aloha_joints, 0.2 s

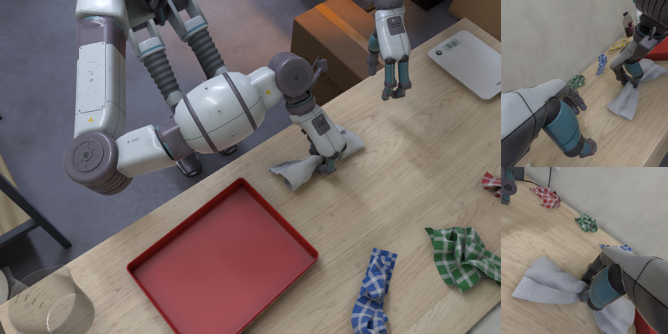R joints 112 35 -71 118 48 -95 73, 722 -12 879, 0 0 -100, 100 4 0, 0, tips 21 48 152, 30 66 154, 6 65 154. L joints 114 66 -62 130 66 -73 44, 671 206 976, 13 -5 -99, -93 33 -14, 70, tips 21 -13 153, 30 -103 154, 5 -104 154. Torso joints 278. Base. Camera 1069 -467 1790, -41 29 -87, 58 82 0
[1.983, 1.157, -1.078, 2.268, 1.150, -1.269, 0.772, 0.59, 0.021, -0.013, 0.153, 0.030, -0.103, 0.154, 0.005, -0.104, 0.154, 1.953, 0.605, -1.247, 2.060, 0.834, -1.652, 1.266, 0.00, 0.021, 0.048, 0.152, 0.030, 0.066, 0.154, 0.006, 0.065, 0.154, 0.278, 0.000, 0.000, 0.000]

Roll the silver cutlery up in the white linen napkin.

[1.983, 1.156, -1.078, 2.268, 1.150, -1.269, 0.772, 0.59, 0.021, -0.013, 0.153, 0.030, -0.103, 0.154, 0.005, -0.104, 0.154, 1.948, 0.607, -1.251, 2.059, 0.828, -1.649, 1.264, 0.00, 0.023, 0.058, 0.149, 0.030, 0.060, 0.152, 0.007, 0.062, 0.153, 0.278, 0.000, 0.000, 0.000]
